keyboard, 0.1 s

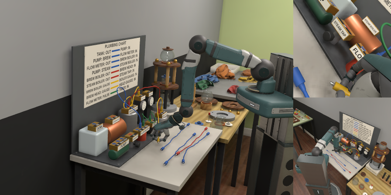R 108 762 1801, -12 99 9, -99 -12 9, 1, tips 18 35 106, 19 57 107, 7 45 64. Base. Camera 777, 2 27 96, 100 -6 0

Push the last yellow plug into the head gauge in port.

> d13 r5 w2 i1 j1 x1 middle 0 1 -1
